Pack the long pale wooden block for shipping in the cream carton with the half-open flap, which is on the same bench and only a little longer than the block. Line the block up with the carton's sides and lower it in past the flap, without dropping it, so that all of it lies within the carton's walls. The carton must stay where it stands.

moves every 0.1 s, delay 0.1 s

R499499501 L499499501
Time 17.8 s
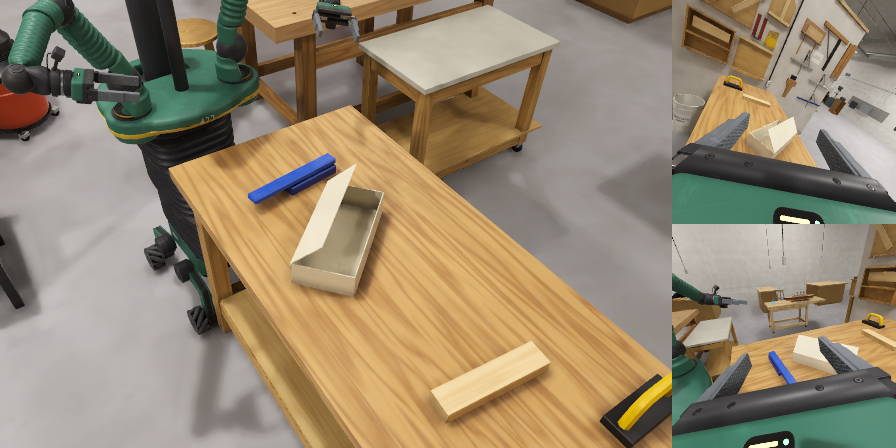C545 R375697571594524526530483406110e309671631 L503709671516513402404477482110e425665720

B499498502
B498492506
R498498501 B496484512
B493476518
B491469524
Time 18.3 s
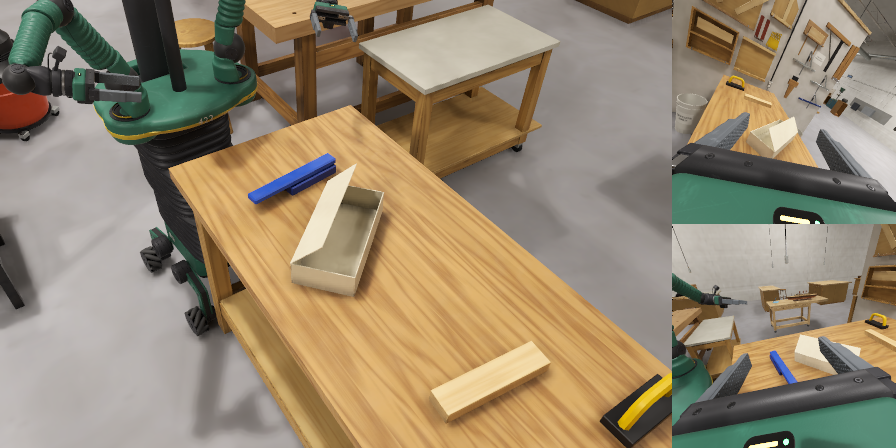C545 R375697570593525528533483407110e306671628 L501710674518513402405477479110e421665720

B490462529
B489456534
B487450539
B486445543
B485441545
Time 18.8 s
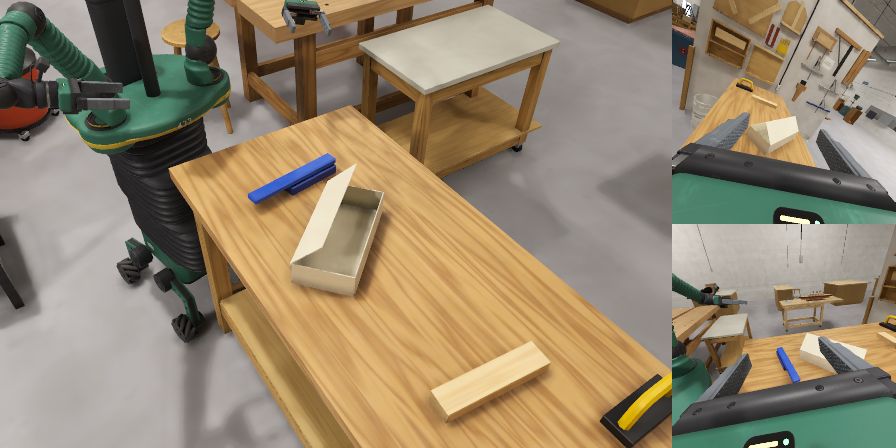C545 R368697562588525540544483412110e294671612 L479709681531513406408477467110e397665718

B484438548
B484435550
B484433551
B483433552
B483434551
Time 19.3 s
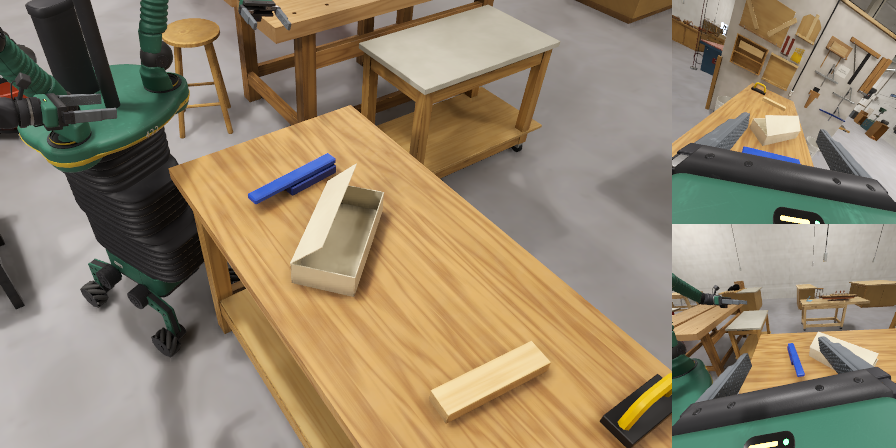C545 R360697549579524556560483422110e279671586 L446709688548513413416477450110e360665708

B484435550
B485437549
B485441546
L501499500 B486445542
B487450539
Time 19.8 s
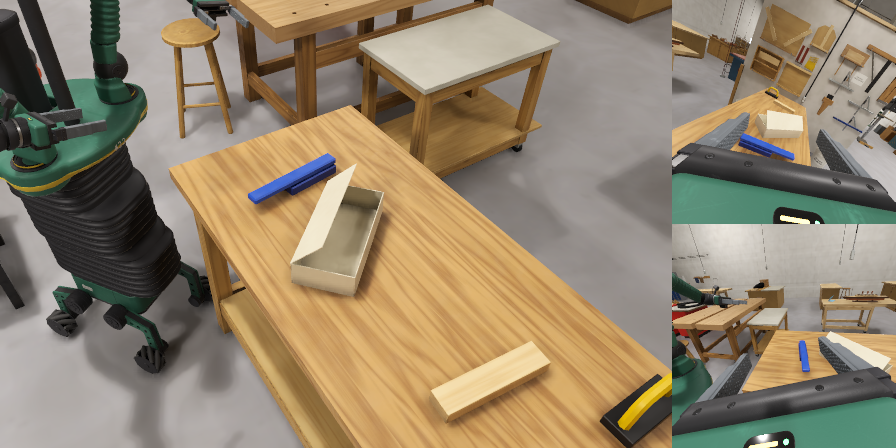C545 R355697535567524570574483435110e269671556 L414709688564513424427478435110e325665692

B488455535
B490462529
B492469524
B493476519
B495483513
